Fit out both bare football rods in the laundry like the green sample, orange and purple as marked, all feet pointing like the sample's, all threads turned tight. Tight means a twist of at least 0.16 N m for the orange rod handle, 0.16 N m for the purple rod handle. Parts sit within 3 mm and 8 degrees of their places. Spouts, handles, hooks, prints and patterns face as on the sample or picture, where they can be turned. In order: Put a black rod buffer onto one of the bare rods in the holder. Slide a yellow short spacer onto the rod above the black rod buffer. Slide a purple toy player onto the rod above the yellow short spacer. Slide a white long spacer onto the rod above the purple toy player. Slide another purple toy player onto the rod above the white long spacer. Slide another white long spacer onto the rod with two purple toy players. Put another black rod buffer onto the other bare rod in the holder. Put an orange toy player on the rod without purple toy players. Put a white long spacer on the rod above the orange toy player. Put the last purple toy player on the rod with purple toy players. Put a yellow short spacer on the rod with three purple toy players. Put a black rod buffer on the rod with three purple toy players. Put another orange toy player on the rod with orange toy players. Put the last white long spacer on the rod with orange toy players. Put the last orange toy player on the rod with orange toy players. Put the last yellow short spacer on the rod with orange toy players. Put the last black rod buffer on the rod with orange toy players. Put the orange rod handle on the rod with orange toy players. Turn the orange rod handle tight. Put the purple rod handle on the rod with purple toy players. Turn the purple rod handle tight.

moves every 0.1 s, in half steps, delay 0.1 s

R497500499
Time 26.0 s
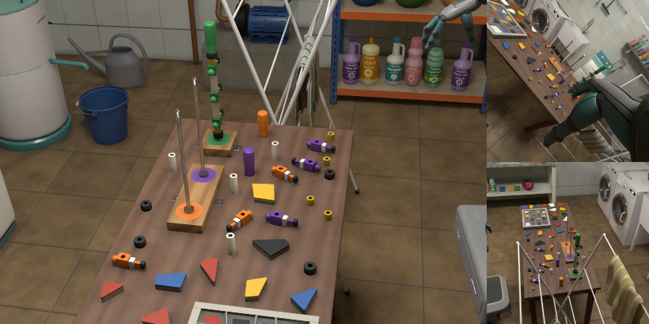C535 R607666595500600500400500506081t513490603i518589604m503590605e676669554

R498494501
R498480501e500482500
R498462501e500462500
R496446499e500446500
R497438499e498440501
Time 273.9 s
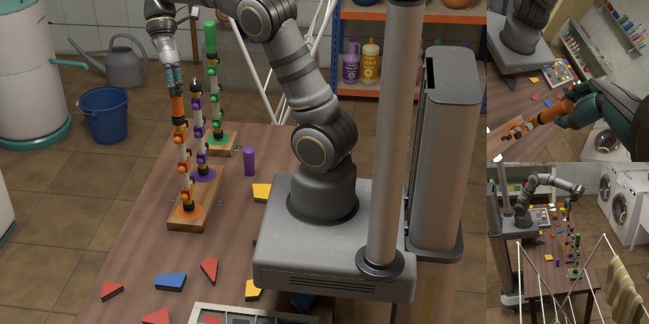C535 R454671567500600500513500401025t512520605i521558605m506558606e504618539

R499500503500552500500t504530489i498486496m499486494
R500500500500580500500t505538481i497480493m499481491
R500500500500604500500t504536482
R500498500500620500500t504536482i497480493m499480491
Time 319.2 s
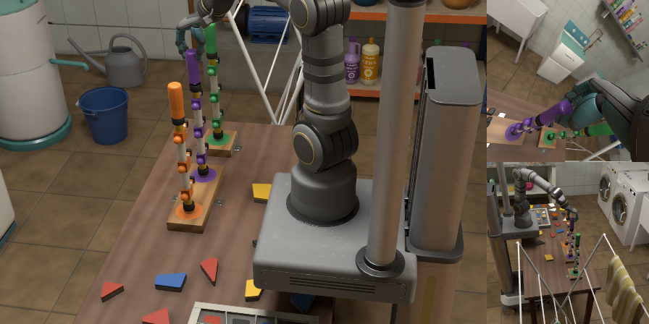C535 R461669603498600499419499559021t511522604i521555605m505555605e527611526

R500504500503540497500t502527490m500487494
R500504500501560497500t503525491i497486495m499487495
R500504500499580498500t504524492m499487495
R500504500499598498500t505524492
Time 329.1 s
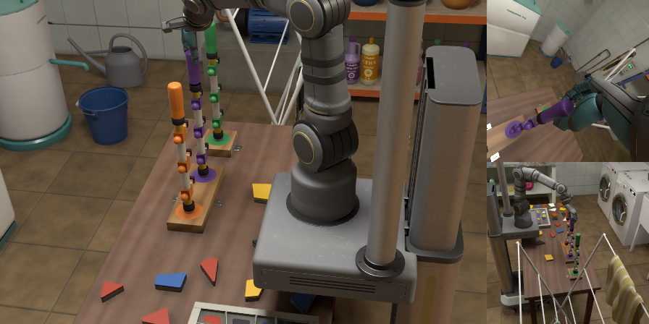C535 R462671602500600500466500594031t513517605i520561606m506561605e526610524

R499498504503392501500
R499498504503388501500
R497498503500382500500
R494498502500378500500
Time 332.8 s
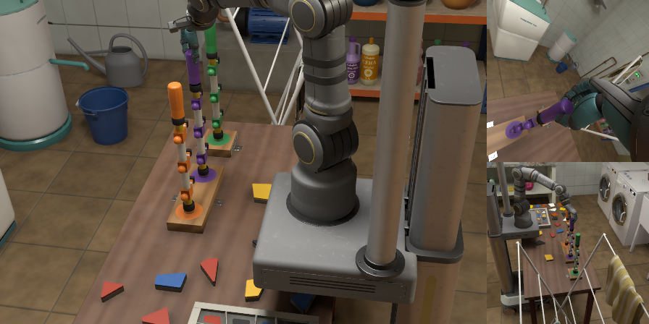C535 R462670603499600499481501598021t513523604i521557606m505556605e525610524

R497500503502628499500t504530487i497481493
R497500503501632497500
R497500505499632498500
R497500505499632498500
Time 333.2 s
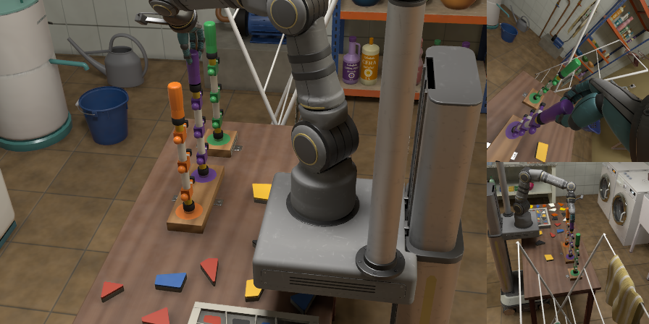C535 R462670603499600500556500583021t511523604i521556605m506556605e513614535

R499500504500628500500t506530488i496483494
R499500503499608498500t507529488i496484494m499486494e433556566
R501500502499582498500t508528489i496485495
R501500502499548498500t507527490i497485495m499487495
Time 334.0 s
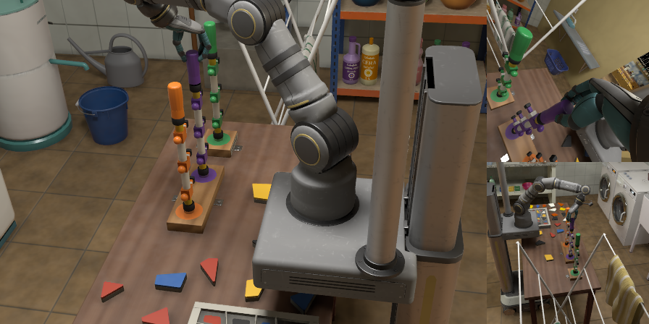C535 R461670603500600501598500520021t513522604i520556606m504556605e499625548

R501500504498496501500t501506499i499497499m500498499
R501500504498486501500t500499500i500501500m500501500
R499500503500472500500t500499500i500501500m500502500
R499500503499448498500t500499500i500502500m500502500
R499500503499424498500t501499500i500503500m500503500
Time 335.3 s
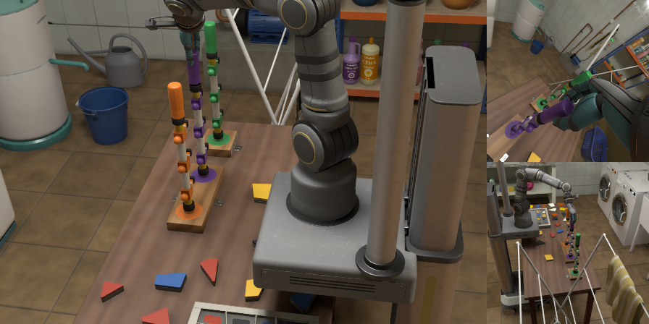C535 R461671603500600499498501600032t513517605i520561606m505561605e523611526

R499498503503392501500
R497498505503394501500
R497498505502392499500
R497498503500384500500
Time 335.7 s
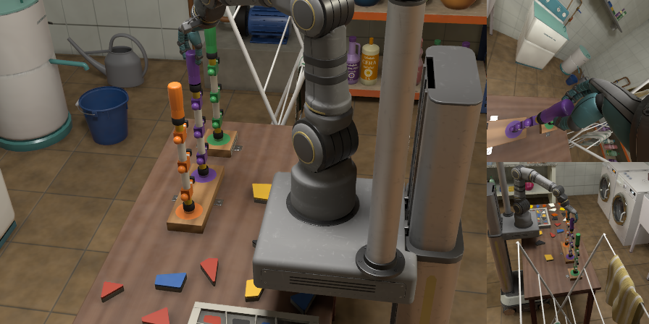C535 R462671603501600500429500571031t513517605i520561606m505561605e527610525

R496498501501378502500
R496498501501374502500
R496500501501372502500
R498500501500372500500e459540602
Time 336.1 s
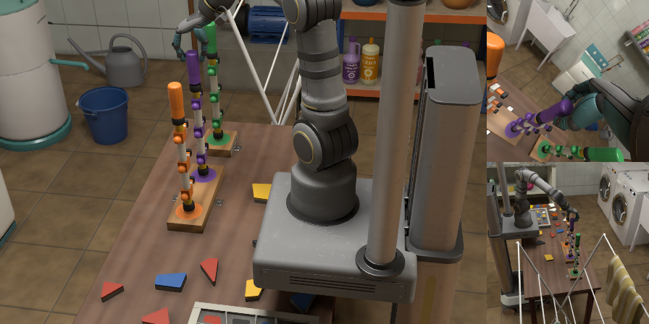C535 R462670603500600501400500505031t513517605i520561606m505561605e521613537

R498500501500372500500
R500500500500374500500
R500500500498382501500
R500502500497402499500
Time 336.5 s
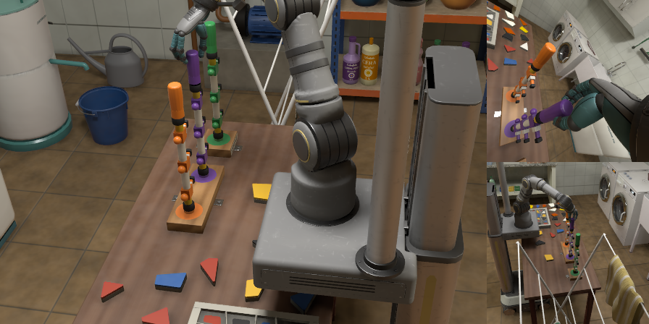C535 R461670603500600501426501433031t513517605i520561606m505561605e513623555

R500500500499430498500
R499500498500462500500
R499498498500484500500
hold
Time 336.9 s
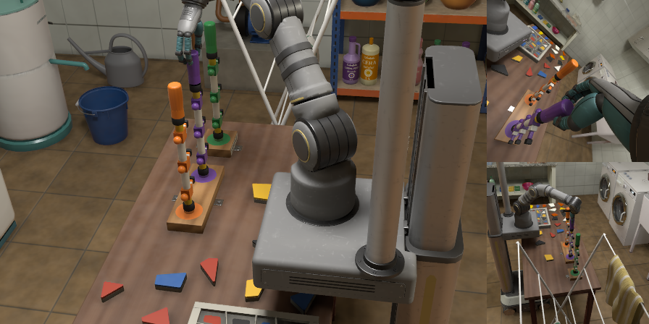C535 R462670603500600501458500409031t513517605i520561606m505561605e509629561

hold
hold
R498500501500502500500t500505500i500494500m500495500
R498500501500504500500t500506500i500493500
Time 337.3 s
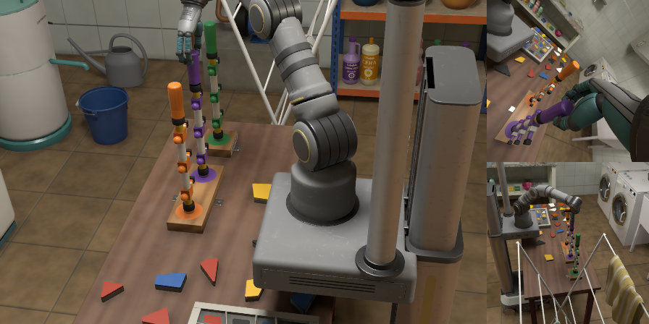C535 R462670603500600500459500409030t513518605i520560606m505560605e509629561

R500500500500508500500i500493500m500495500
R500500500500514500500t500501499i500497499m500499499
R500500500500532500500t501516495i499490497m500493497
R501500502500552500500t503530488i498484494m500486494
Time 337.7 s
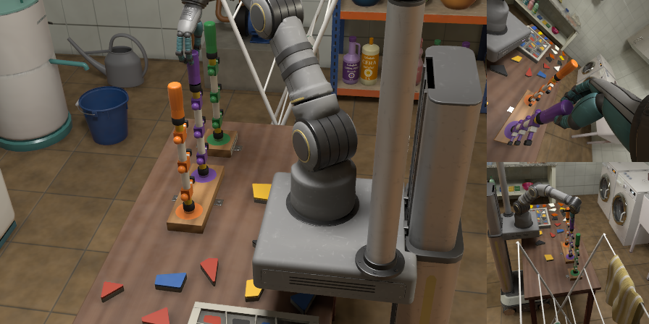C535 R461670603500600500451500413024t513521604i521557606m505557605e510627559

R501500502500582500500t505539481i497479492m499482492
R500498500500608500500t505537482i496479492
R500498500500624500500t506537482m499482492
R500498500500630500500i495479492
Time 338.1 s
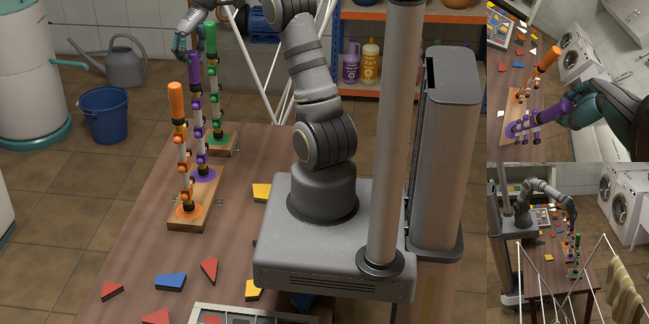C535 R462671603500600500410500455021t512523604i520556606m504556605e517617547

R498500501500630500500
R498500501503630501500t505535483m501484493
R498500501503626501500t504534484i498479492m501485493
R500500500500620500500t504533485i499480493m501486494
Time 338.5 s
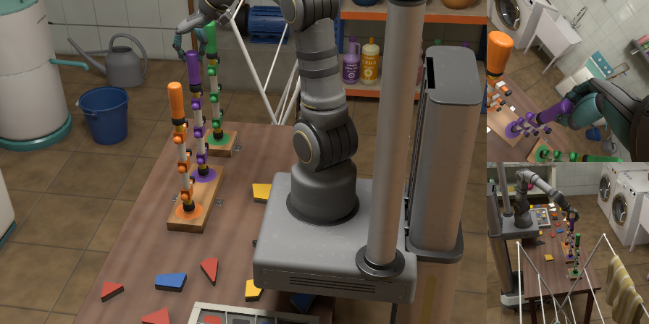C535 R462671603500600501406500533021t513523604i519557606m504556605e525611530

R498500501500612500500t503532486i499481493
R498500501500608500500t503531487
R498500501500606500500t503530487i497482494m500486494
R498500501500610500500t503529488
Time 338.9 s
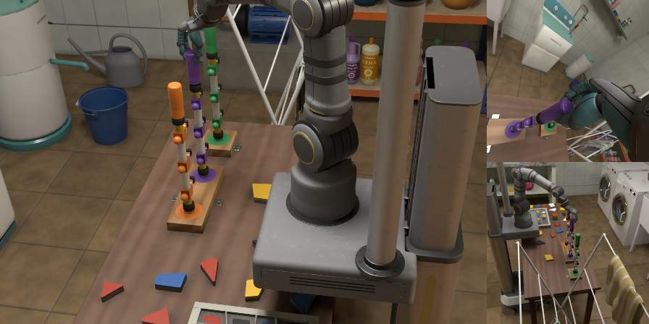C535 R462671603500600500447500585021t512523604i521556606m505556605e527610523

R496500501500616500500t504528488i497483494m500487494
R497500503502622499500t504528489
R497500503502628499500t504527489
R497500503502632499500
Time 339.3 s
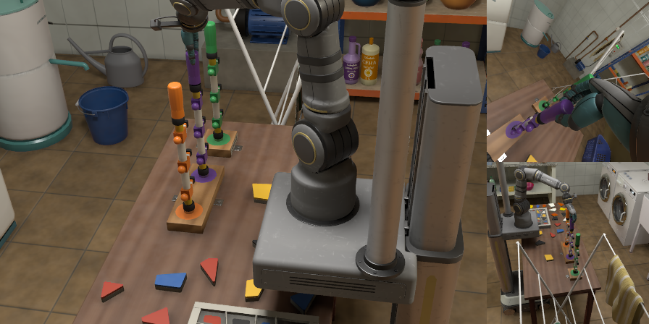C535 R462671603499600500507501600021t512523604i522556606m505556605e523611526

R497500503502632499500m499487495
R499500504499632498500t505528489
R499500504499628498500e415558582
R499500503499610498500
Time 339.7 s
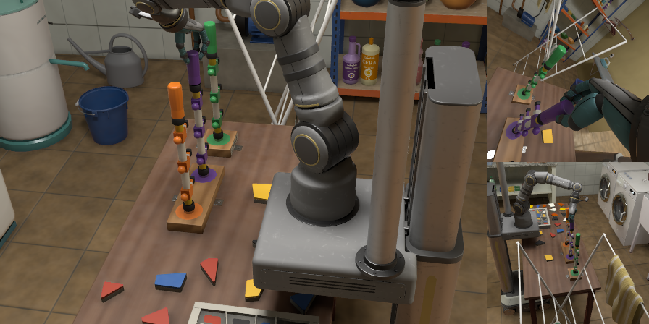C535 R461671603499600501583500556021t511522604i522555605m505556605e506618541

R501500502499584498500
R501500502499550498500
hold
R501498502498508501500t507528489
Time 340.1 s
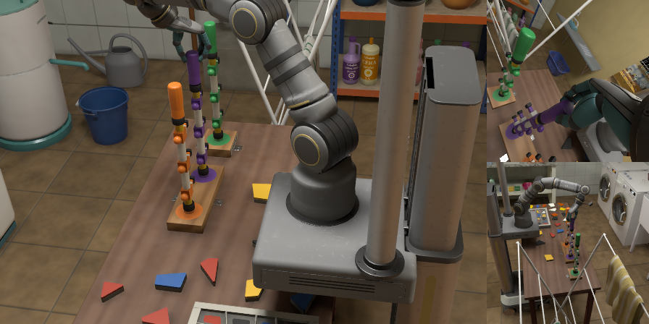C535 R461671603500600501598500521021t511522604i522555605m504556605e500624548

hold
hold
Rt505522492i497488496m500491496
R499500504499496498500t501508498i499496499m500497499
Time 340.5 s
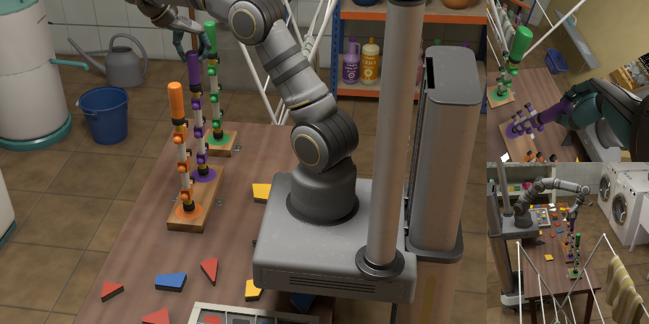C535 R461671603499600501598501520021t513522604i522556605m504556605e500625548

R499500504499486498500t499500500i500501500m500501500
R499500503500472500500t500499500m500501500
R501500502500448500500t500499500i500502500m500502500
R501498502500424500500t501498500i500502500m500502500
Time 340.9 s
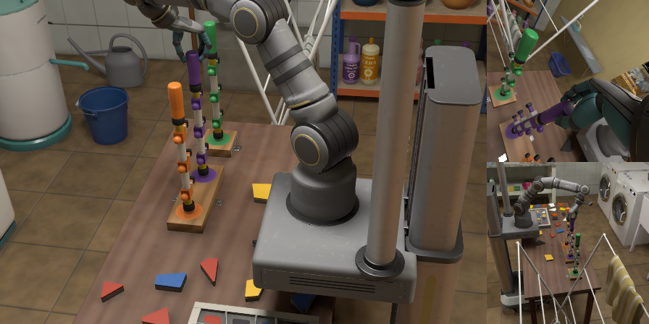C535 R461671603499600501594500535026t511520604i522557606m504558605e502622546

R500498500499400498500t501495500i500505500m500505500
R500498500499384498500t501496500i499504500
R500500500502376499500t500498500i499502500m501502500
R500500500500374500500t500501500
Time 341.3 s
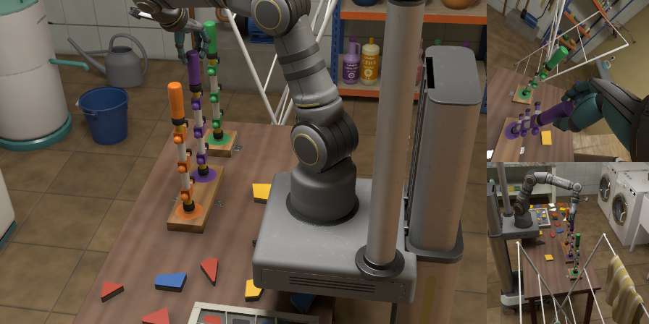C535 R461671603500600500552500585034t513516604i521562606m505562605e514614535

R499500498500376500500m501499500
R500498500500376500500
R498498501500382500500
R499498503501388502500
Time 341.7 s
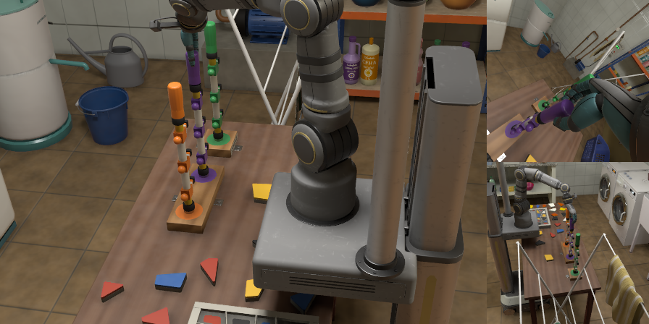C535 R462671603500600499479501598032t513517604i521561606m505561605e525610524

R499498503501394502500i499500500
R499498504503396501500
R499498504502394499500
R497500503502386499500
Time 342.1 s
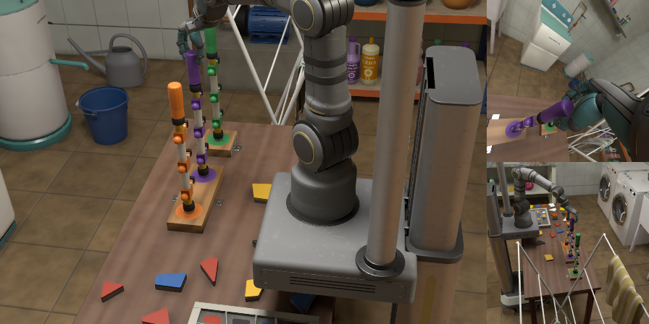C535 R462671603501600500425501566032t513517604i520561606m505561605e527610525

R496498501500378500500
R496498501501374502500
R496498501501372502500
R496500501501372502500e459538602
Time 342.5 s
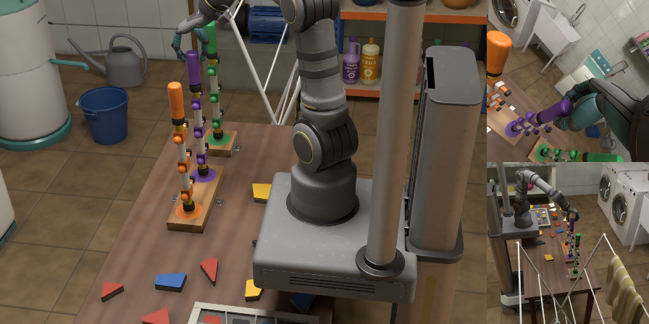C535 R462670603501600501400501497032t513517604i520561606m505561605e521613537

R496500501500372500500
R500502500500374500500
R500502500497380499500
R500500500497400499500
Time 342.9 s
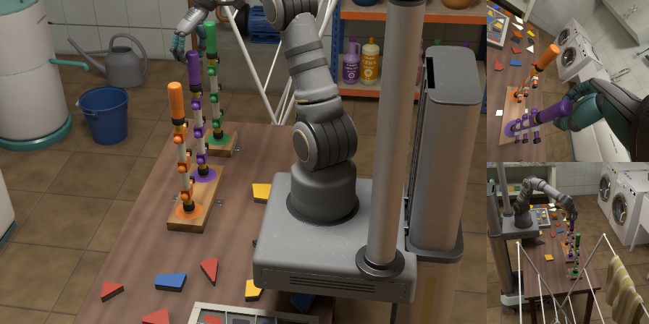C535 R461671603500600501431501428032t513517604i520561606m505561605e513622554

R500500500499426498500
R500498500500458500500
hold
R499498498
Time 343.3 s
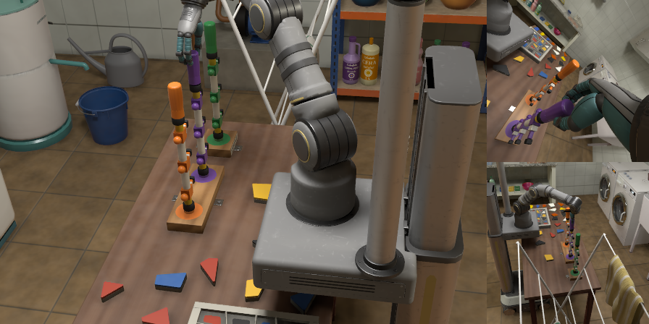C535 R462671603500600501459500409032t513517604i520561606m505561605e509629561

R499500498
hold
Rt500504500i500495500m500496500
R498500501500502500500t500505500i500494500m500495500
R498500501500504500500t500505500i500494500m500495500
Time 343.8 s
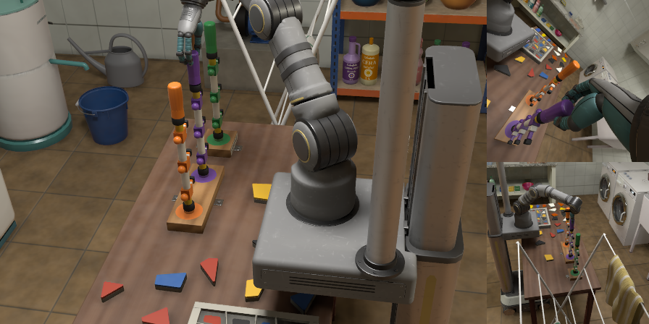C535 R462671603500600501459500409027t513520604i520559606m505559605e509629561

R500500500500508500500t500505500i500499500m499500500
R500500500500518500500t501509498i499493498m500496498
R500500500500536500500t502524492i498486496m499488496
R500500500500558500500t505535483i497479492m499482492
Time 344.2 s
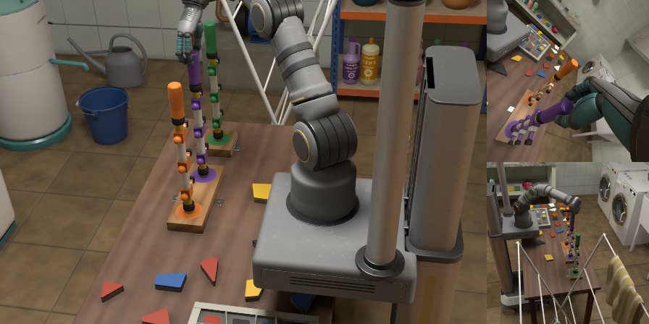C535 R461671603500600501449500414023t512522604i520557606m505557605e510627559

R500498500500588500500t505536482i497479492m499482492
R498498501500612500500t505537481i498478491m500482491
R498498501500626500500m500482492
R498500501501630502500
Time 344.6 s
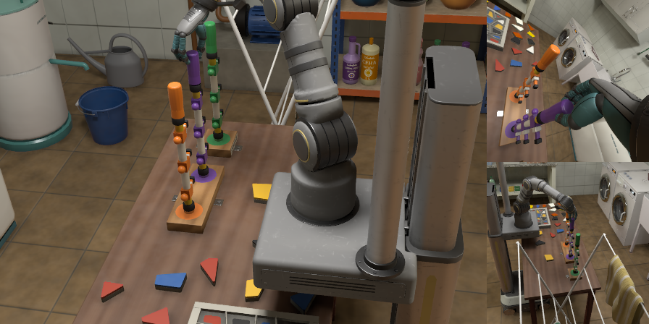C535 R462671603500600500409500459021t512523604i522556605m505556605e517617546

R500500500501630502500t505535482i495480492
R498500501501628502500t505533484i494481493m501484493
R498500501500624500500t505530486i495482494m502486494
R498500501500618500500t504530487i496482494
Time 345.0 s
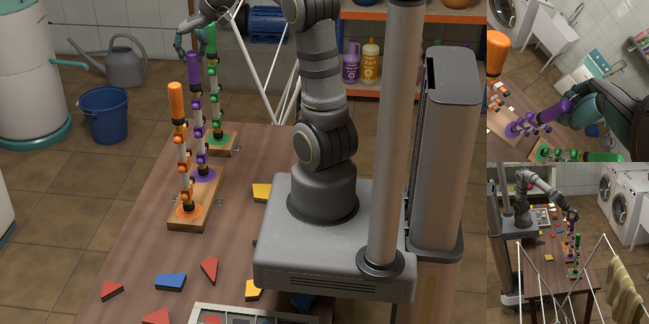C535 R462671603500600500407500536020t512523604i522556605m504556605e525611529

R498500501500612500500t504529488
R496500499500606500500t504528489m500486495
R496500499500606500500t504527489i496483494m500487495
R496500501500608500500
